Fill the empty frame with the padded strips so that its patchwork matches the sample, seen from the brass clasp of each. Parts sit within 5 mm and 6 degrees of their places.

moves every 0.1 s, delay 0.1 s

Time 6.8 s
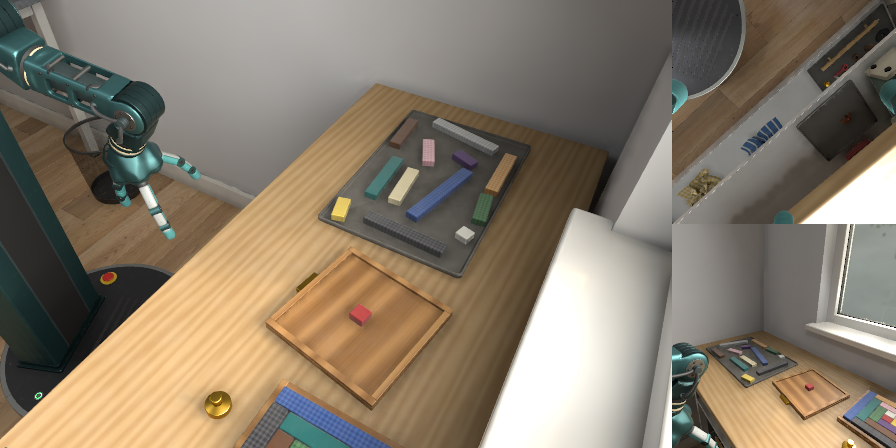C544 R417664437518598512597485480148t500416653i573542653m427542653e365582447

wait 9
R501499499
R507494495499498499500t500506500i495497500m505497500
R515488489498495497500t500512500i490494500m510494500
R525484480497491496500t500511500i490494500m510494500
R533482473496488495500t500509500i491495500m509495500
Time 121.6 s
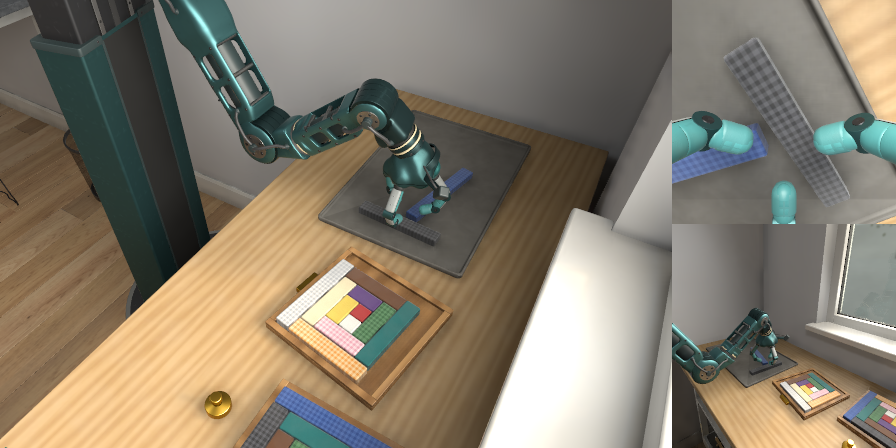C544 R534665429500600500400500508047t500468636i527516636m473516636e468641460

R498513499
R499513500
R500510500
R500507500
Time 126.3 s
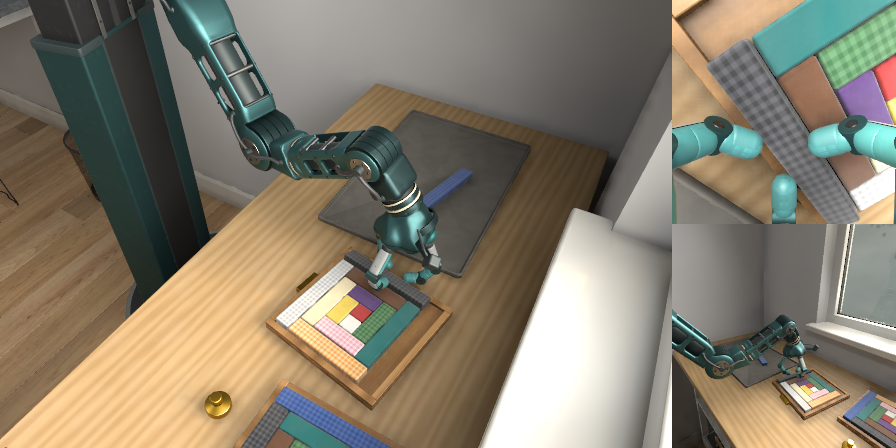C544 R524669392488599488403490522035t500475636i524514636m479512635e470634445

Rt500496500i501501499m496502500
Rt500494501i504502500m493504501
Rt500494501
Ri503502501
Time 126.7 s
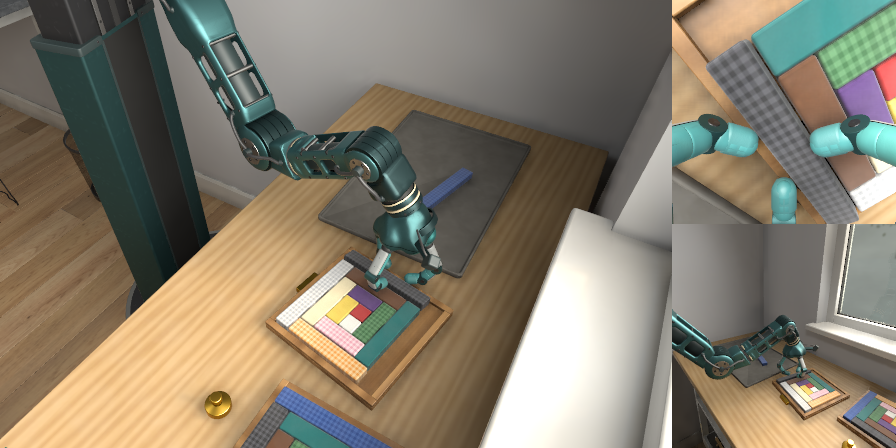C544 R524669392488599488403490522043t500470636i526515636m475514636e470634445

hold
hold
R500492500
R500484499499498501500
R501483494493489504500
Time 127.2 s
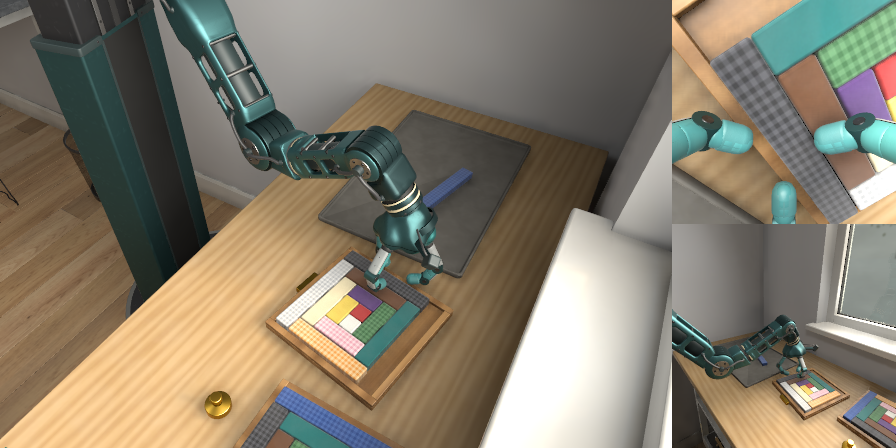C544 R524668392488599488403490522048t500468636i528516637m473516636e471634445

R502486490486478508500
R504487487482469512500
R507486486479463515500
R511485488479461516500
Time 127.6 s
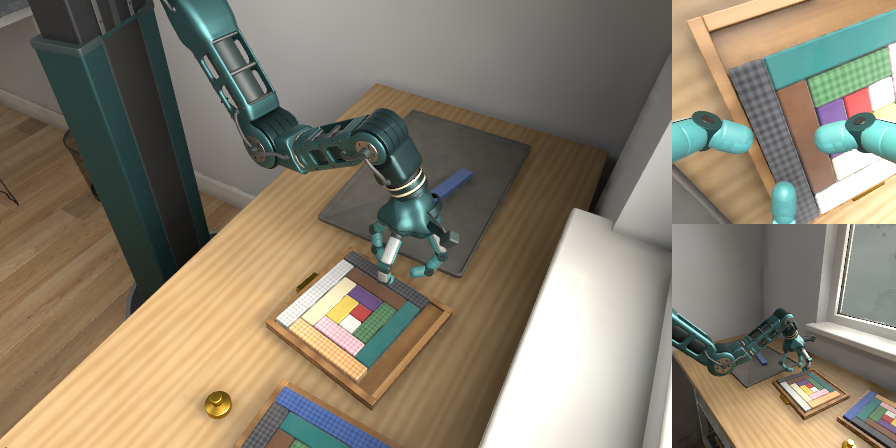C544 R525661387484593467402481496048t500468636i528516637m473516636e473633445

R516485491480460516500
R520484495480459516500
R523485499481459516500
R527486504482459515500
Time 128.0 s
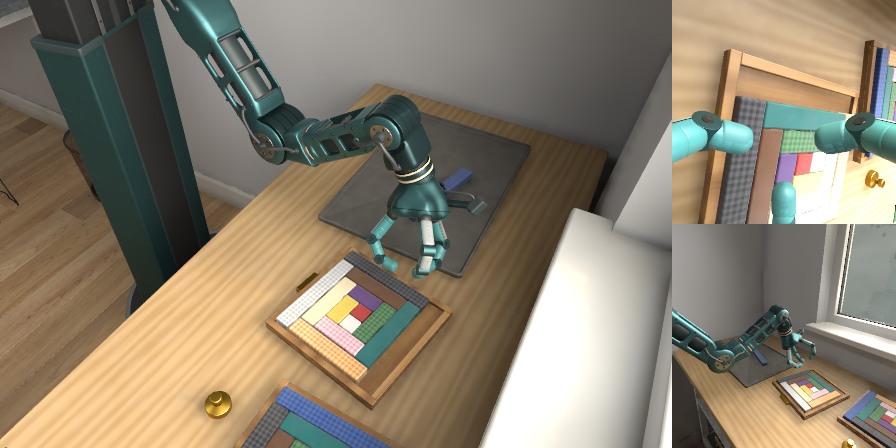C544 R532654382494574433426452453048t500468636i528516637m473516636e476633448

R530487509483459515500
R531489514484459515500
R532491518485459514500
R532493524485459513500
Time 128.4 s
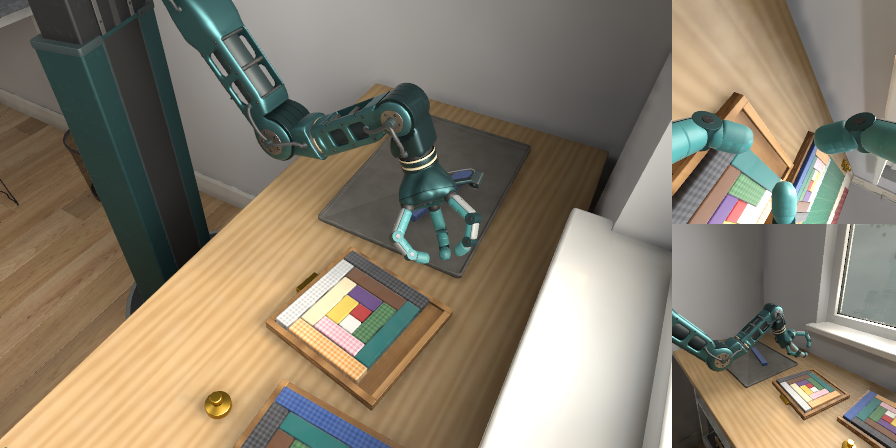C544 R545648385524557422475426438048t500468636i528516637m473516636e478633452

R531494527485459513500
R530496532485459513500
R528498534486460512500
R525500538486460512500
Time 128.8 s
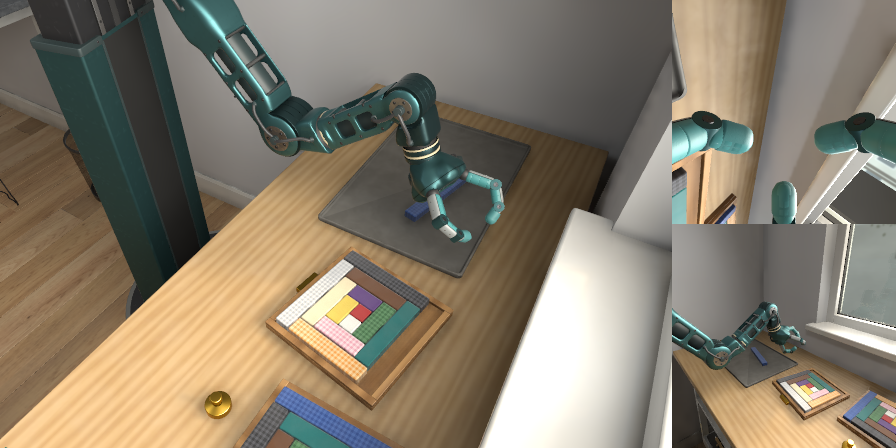C544 R559645397559549436525414457048t500468636i528516637m473516636e480633455

R522501539486460511500
R519502541485460511500
R515503542485460510500
R510505542485459510500
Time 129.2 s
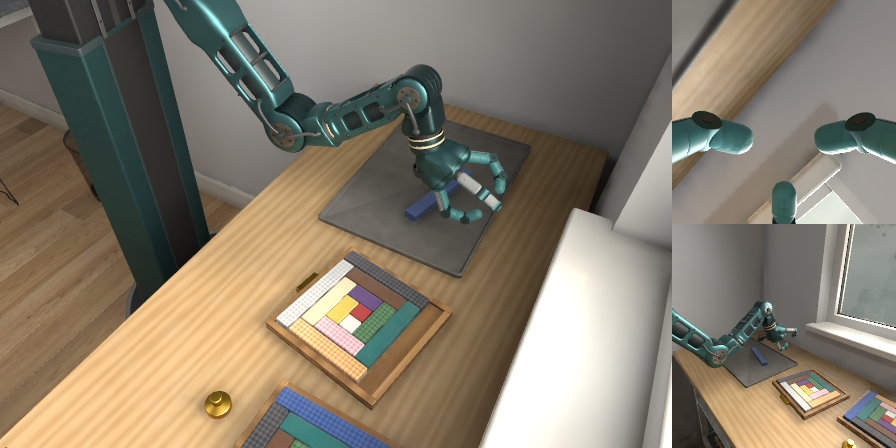C544 R570646415579551467554416500048t500468636i528516637m473516636e481633459

R507506542484459510500
R502508540483459510500
R499509539482459510500
R494510535481459511500
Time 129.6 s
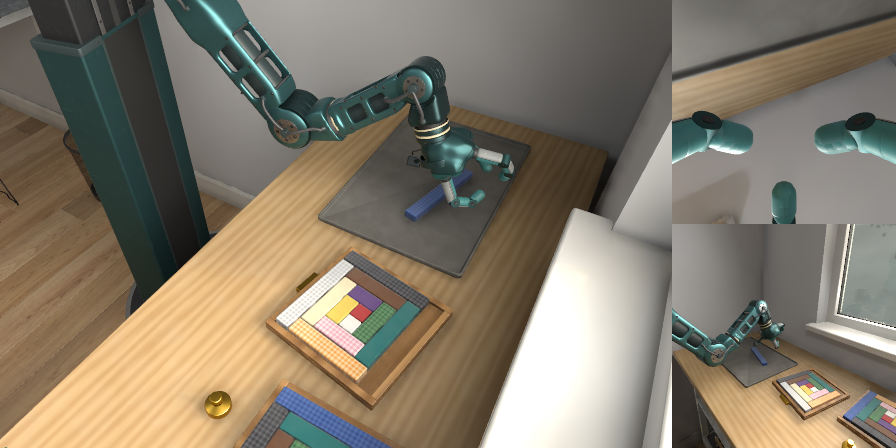C544 R573649434580560504550431552048t500468636i528516637m473516636e482634462

R491511532480459511500
R488512527480459512500
R486513522479459512500
R484513516478460512500
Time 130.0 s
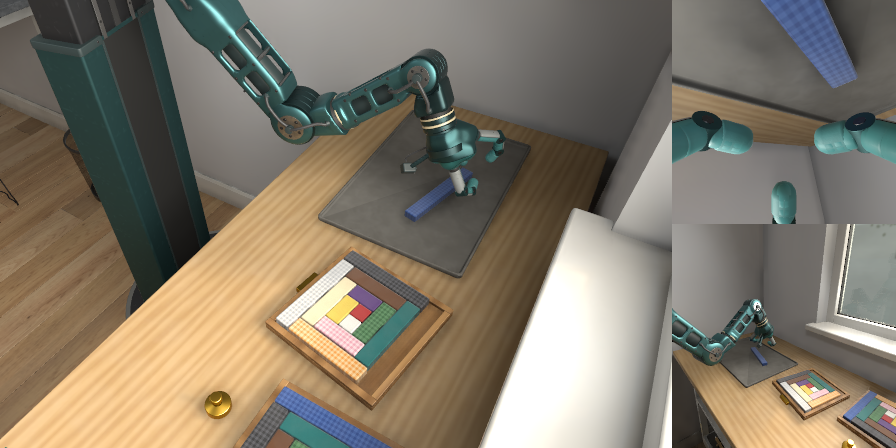C544 R569654448558577527515458589048t500468636i528516637m473516636e483634466

R482513510477461513500
R481511505476461514500
R481510500476462515500
R483508497479467514500
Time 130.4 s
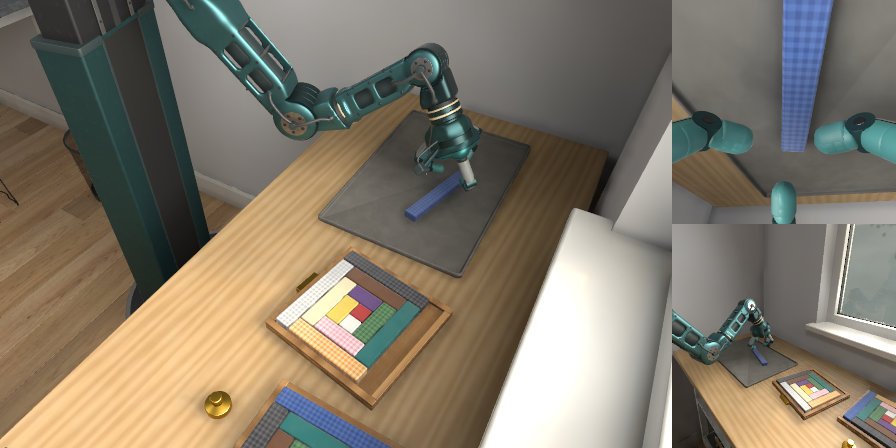C544 R561659453525594522465488593048t500468636i528516637m473516636e484634470

R486507495482473512500
R491508495488482508500
R495508497494490505500
R498506499
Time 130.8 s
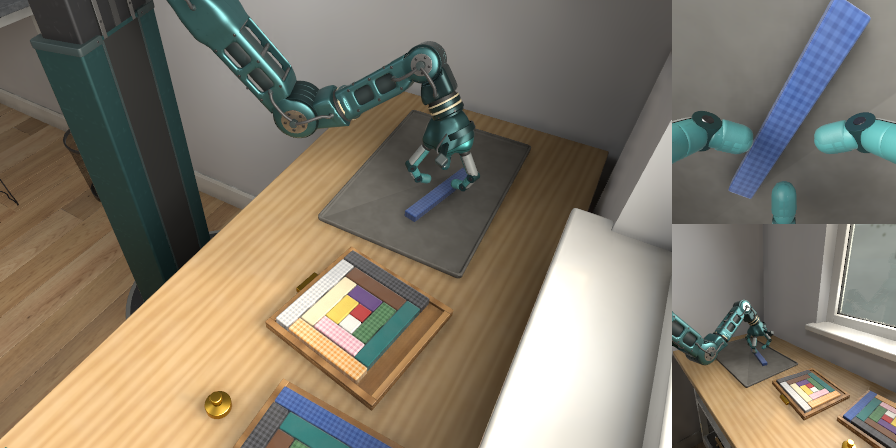C544 R554663451502600502432500573048t500468636i528516637m473516636e483635473

R499502500499499501500
hold
hold
R499507500501502499500
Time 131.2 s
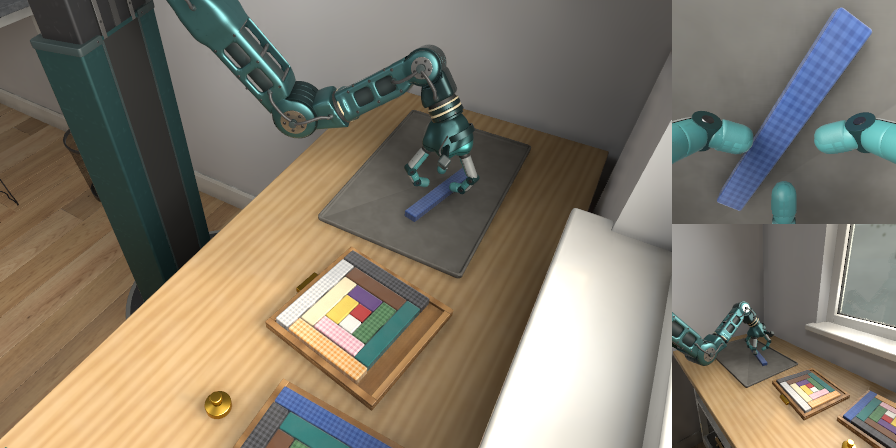C544 R553664450500600499429500570048t500468636i528516637m473516636e483636473

R498513500501503499500
R498514500
R499510500
R500506500
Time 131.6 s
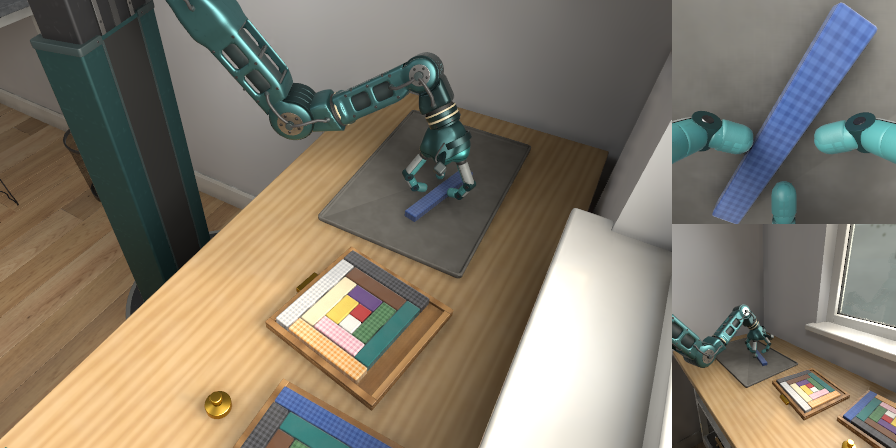C544 R553669450501600500431500572048t500468636i528516637m473516636e481637473

R500503500
hold
R500501500
Rt500503500i497498500m502499500
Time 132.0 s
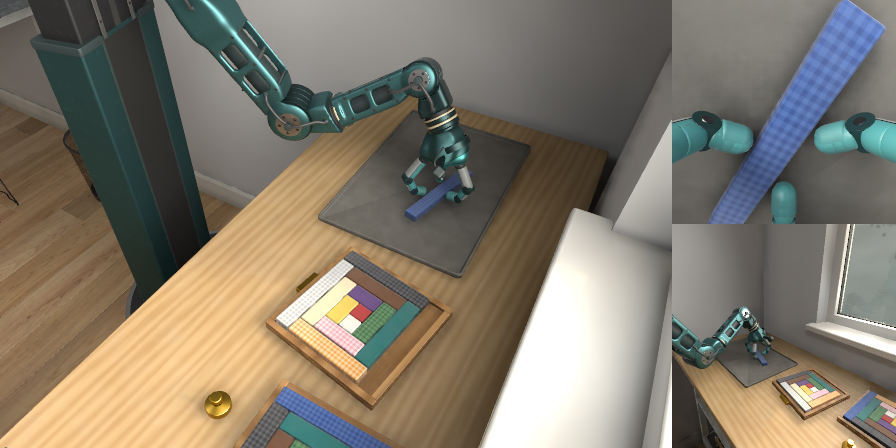C544 R553670451501600500431500572048t500468636i528516637m473516636e480638474

Rt500505500i495497500m504498500
hold
Rt500505500i495497500m504498500
Rt500505500m504498500
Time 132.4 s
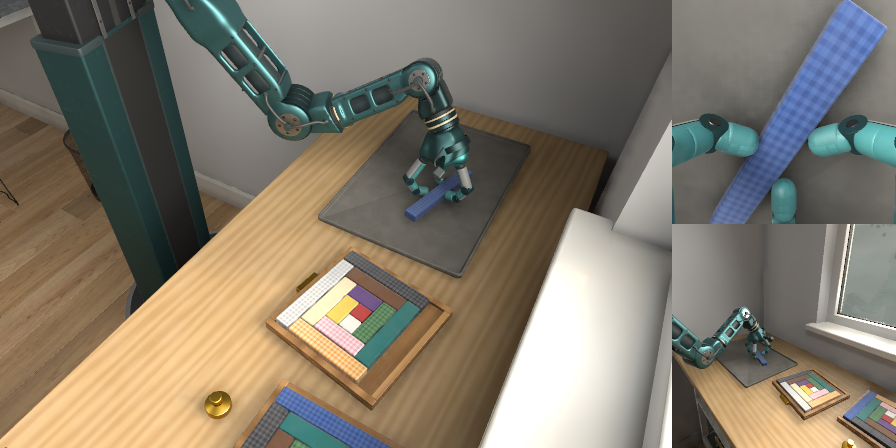C544 R553671451501600500431500572039t500472637i524514637m476514636e480638474

Rt500501499i498499498m502499499
Rt500502498i496498497m504498498
hold
Rt500504498i495497498m504498498
hold
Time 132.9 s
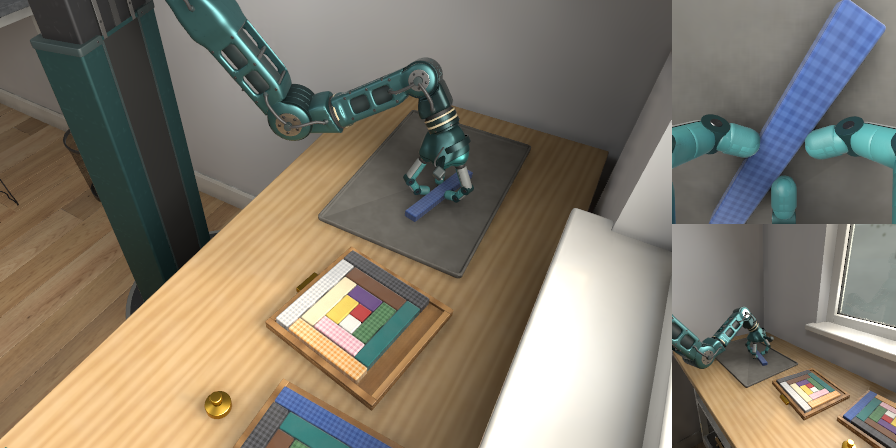C544 R553671451501600500431500572036t500473636i522512636m478513636e480638474

Ri497498499
hold
hold
R500495500
R500488500
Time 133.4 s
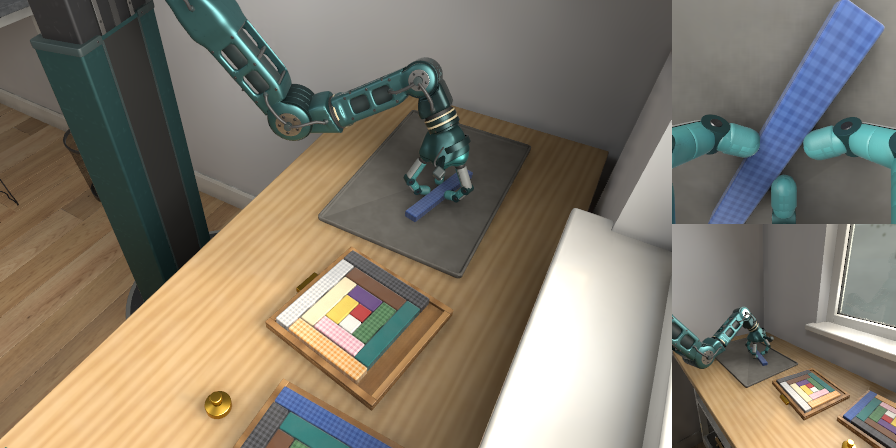C544 R553670451501600500431500572035t500473636i521512636m478512636e480638474

R500478501503505497500
R500470502507511494500
R502469502514522488500
R505471501520532483500
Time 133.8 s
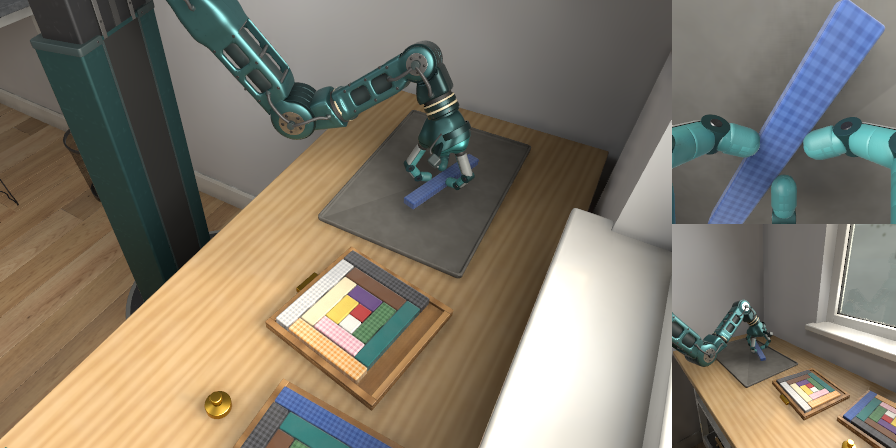C544 R553660451508599507440499580035t500473636i521512636m479512636e482636473

R509474496522536481500
R512475491522537481500
R515475485522537481500
R516474480522537481500
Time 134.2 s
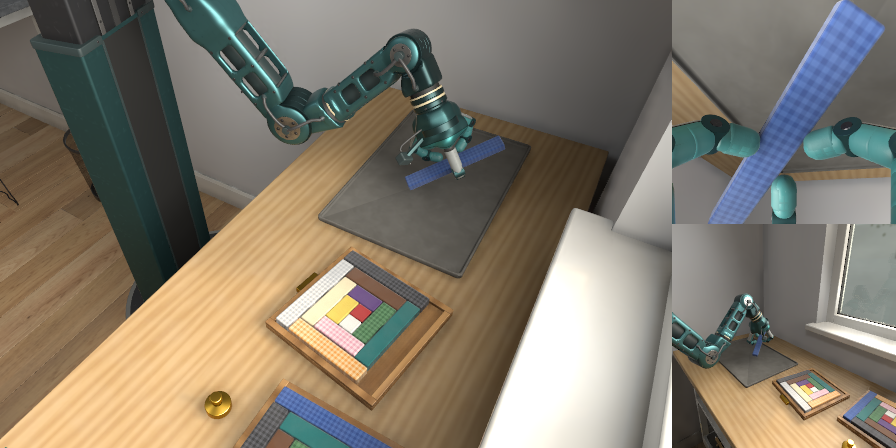C544 R558649449544587523486481597035t500473636i521512636m479512636e481636468

R515474475521537482500
R514475470521537482500
R513476466520537482500
R511477462520536482500i497497498m501498499
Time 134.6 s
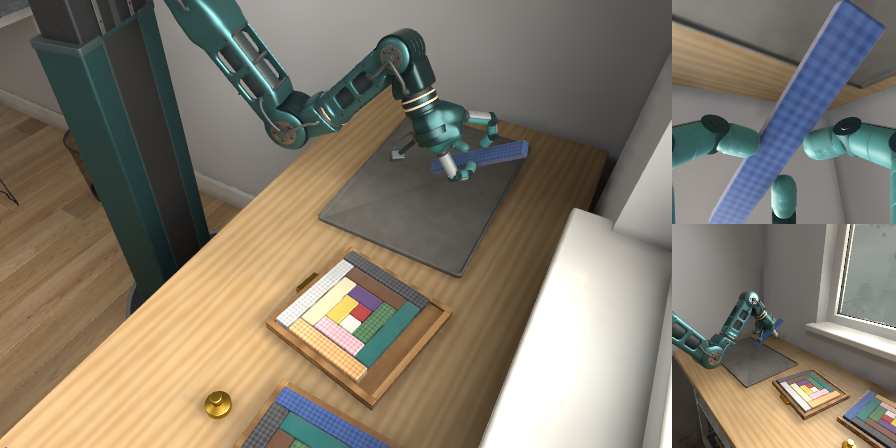C544 R566637437577563513528450582035t500473636i521512636m479512636e480635463

R508479459519535482500
R505481457519536483500i497497498m501498499
R501483455519536483500i498497498m501498499
R498485454518536483500i498497498m501498499
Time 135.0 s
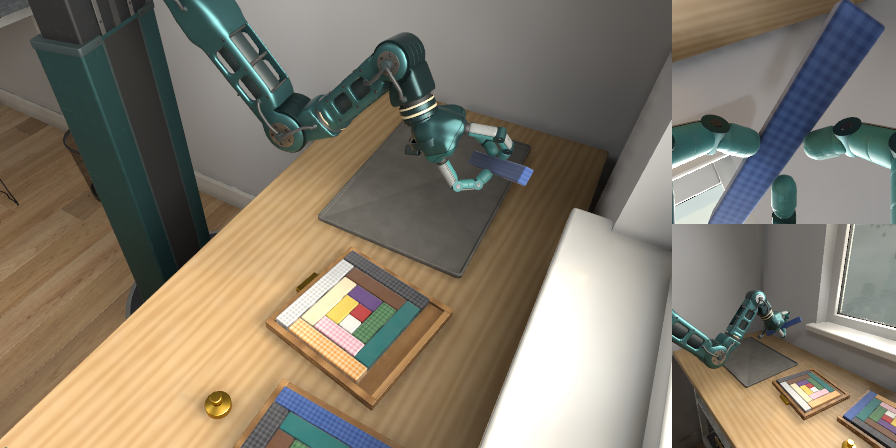C544 R569628419589541483545421543035t500473636i521512636m479512636e481634459

R493488454518536483500i498497498m501498499
R489491454518536483500i498497498m501498499
R484495455518536484500i498497498m501498499
R480497457518536484500i498497498m501498499
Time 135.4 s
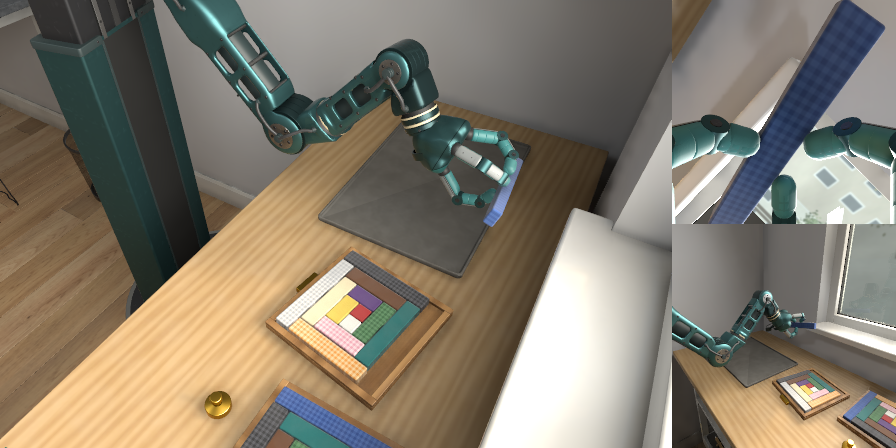C544 R565623398579529446533406497035t500473636i521512636m479512636e481632455

R475500459519536483500i498497498m501498499
R471504462518537483500i498497498m501498499
R469507466518537484500i498497498m501498499
R467509470518537484500i498497499m501498500
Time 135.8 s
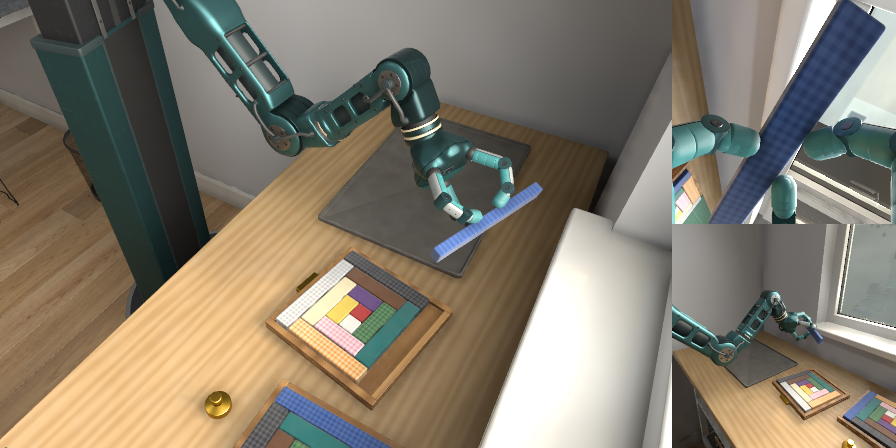C544 R553624380548532418498407463035t500473636i521512636m479512636e481630450

R466513474519538483500i498497499m501498500
R465516478519538483500i498497499m501498500
R466517482518538484500i498497498m501498499
R468519484519539484500i498497498m501498499
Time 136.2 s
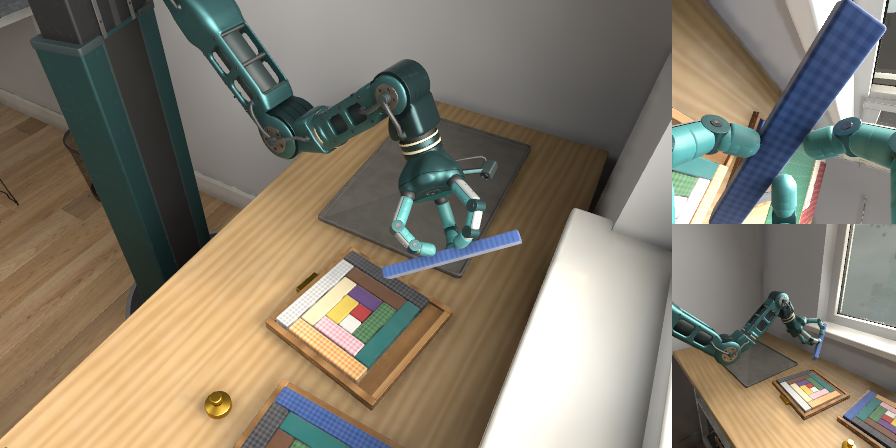C544 R537630369510548413452426453034t500473636i521512636m479512636e481627445

R471521487519540483500i498497498m501498499
R474522490519540483500i498497498m501498499
R478524493519540483500i498497498m501498499
R483523494519540483500i498497498m500498499
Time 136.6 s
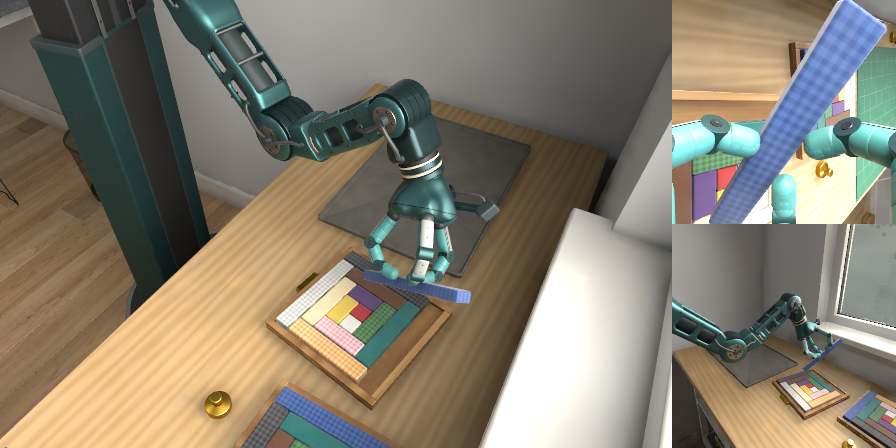C544 R524640365478572434415453477034t500473636i521512636m479512636e480623439

R489523495519541483500i498497499m500497499
R494522495519541482500i498497499m500497499
R501522494519541482500i498497499m500497499
R506521492518540483500i498497498m500497499
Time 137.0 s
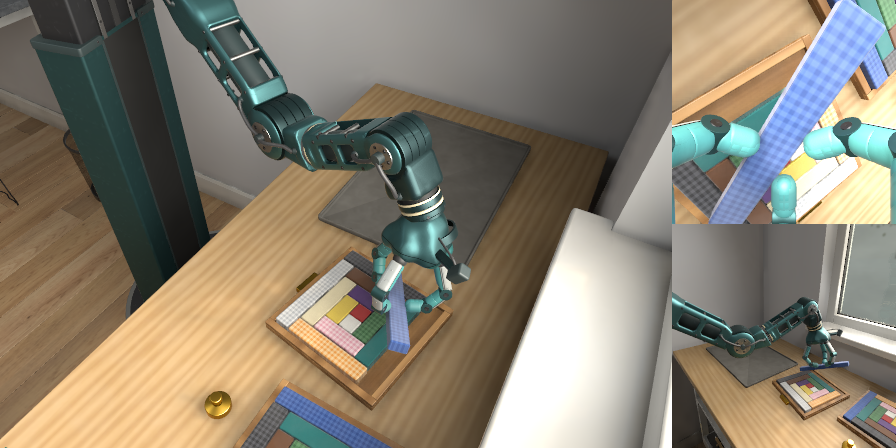C544 R520650363471592475406477524034t500473636i521512636m479512636e479617430

R511521491516535485500i498497498m500497499
R512521491513528487500i499497498m500497499
R509518494508518492500i499497498m500497499
R505515496503508496500i499497498m500497499
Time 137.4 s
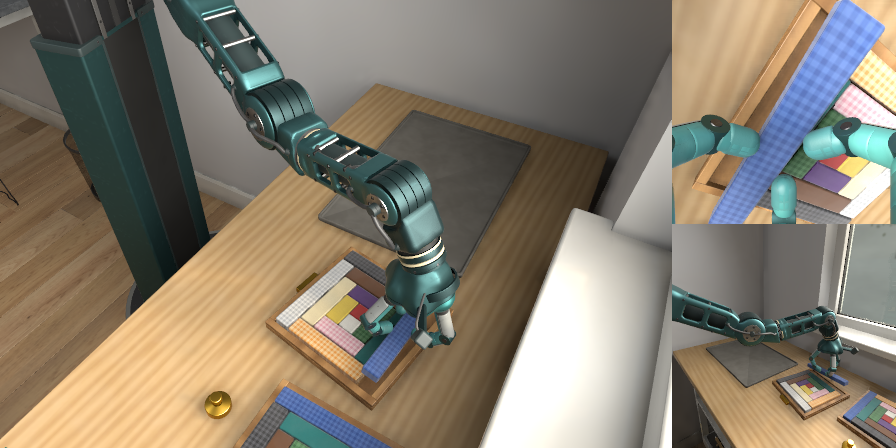C544 R524660361486599508423484562034t500473636i521512636m479512636e479605421

R503509499500502498500i499497499m500497499
Ri499497499m500497499
Ri499497499m500497499
Ri499497499m500497499
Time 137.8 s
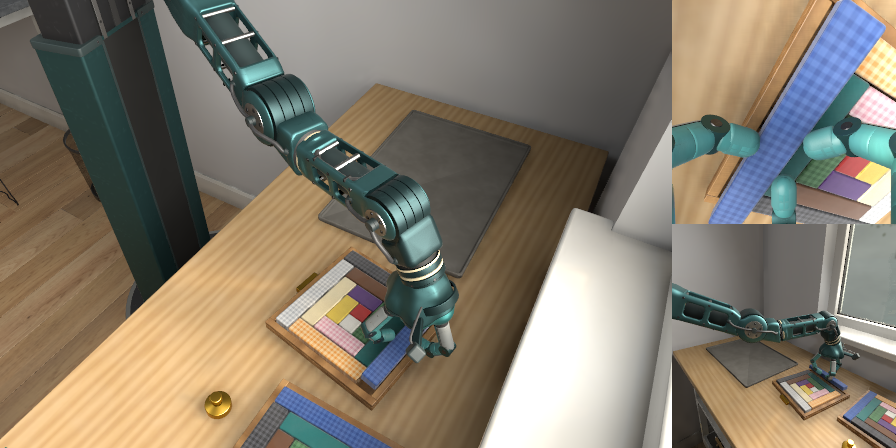C544 R526663360489599509426485565034t500473636i521512636m479512636e479602419

R500501500500500500500i499497499m500497499
R499505500501501499500i499497499m500497499
R498509501502502498500i499497499m500497499
R498508502i499497499m500497499
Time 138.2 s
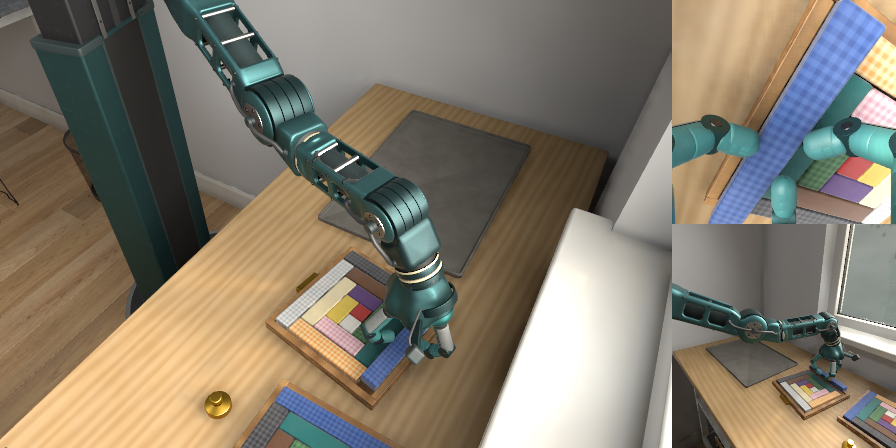C544 R525664360490599510426486566034t500473636i521512636m479512636e479602419

R498505502i499497499m500497499
R498502501499500501500i499497499m500497499
R499502500498500502500i499497499m500497499
R500501501i499497499m500497499
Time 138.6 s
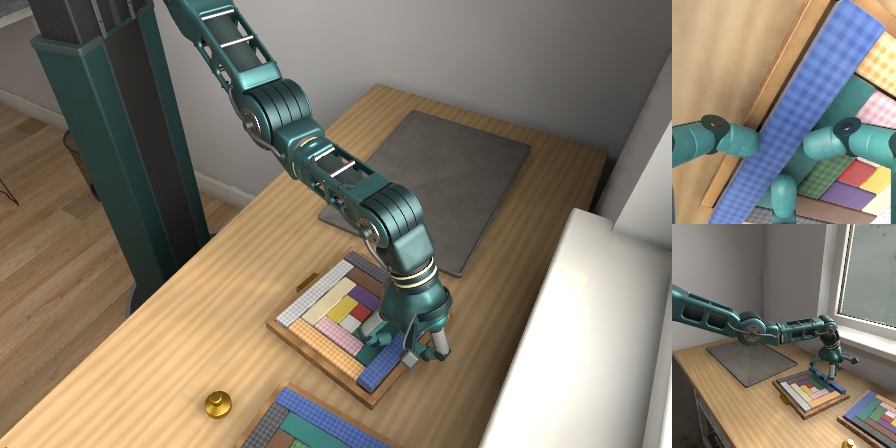C544 R524666361490599510427486566034t500473636i521512636m479512636e478604420

R501501501i499497499m500497499
R500503501501500499500i499497499m500497499
R500504500502500499500i499497499m500497499
R500503500i499497499m500497499
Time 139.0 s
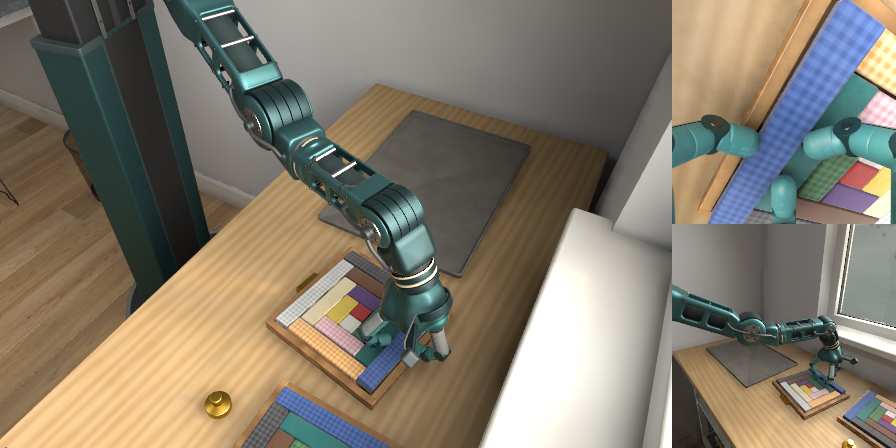C544 R524668361490599511427485566034t500473636i521512636m479512636e478604420

R501501500t500503499i499497499m500498500
Rt500501500i500499500m500499500
Rt500499500i501500500m499500500
Rt500499500i501501500m499501500
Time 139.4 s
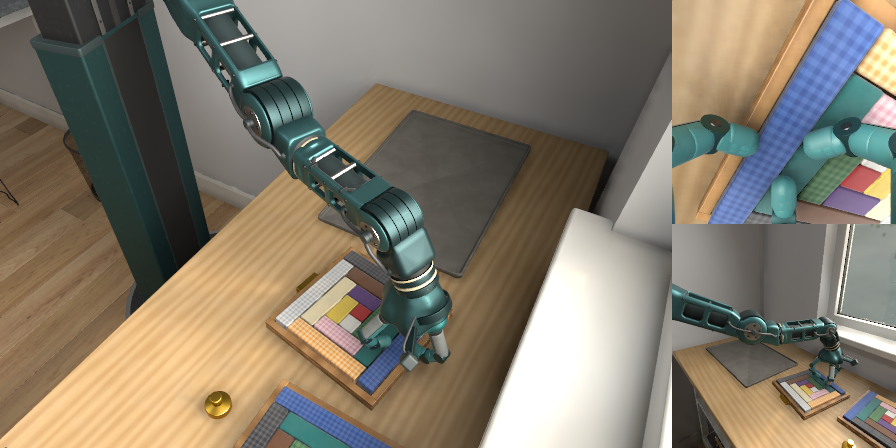C544 R525668361490599511426485566035t500472637i521512636m479512636e479603419

Rt500498500i502501500m498501500
Rt500497500i503502500m497502500
Rt500496500i505503500m495503500
Rt500498499i505503500
Rt500499500
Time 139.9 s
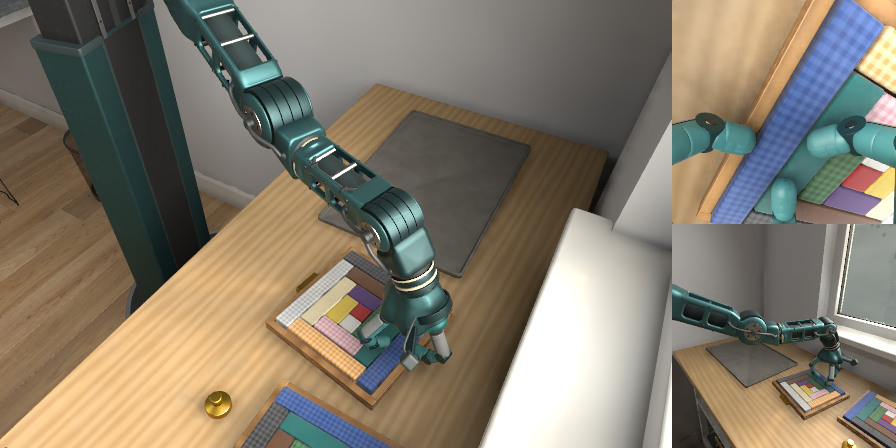C544 R525668361490599511427485566042t500469637i524514636m476514636e479603419

hold
hold
R500494500
R499487499499499499500t500498502i503502504m497502504
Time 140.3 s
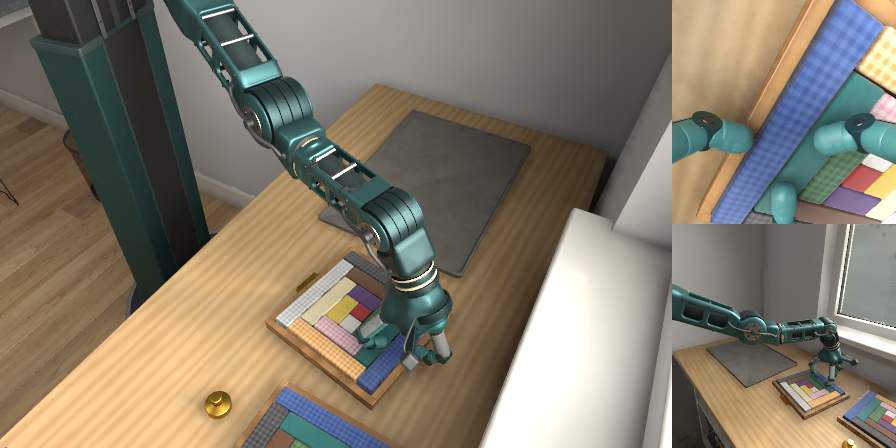C544 R525668361490599511427485566047t500468637i527516636m473516636e479603419

R498482498496499497500t500495508i508505512m492505512
R497479498492499494500t500487515i509505514m491505514
R495476497487499490500t500485512i510506510m490506510
R493474496484500487500t500489507i509505506m491505506
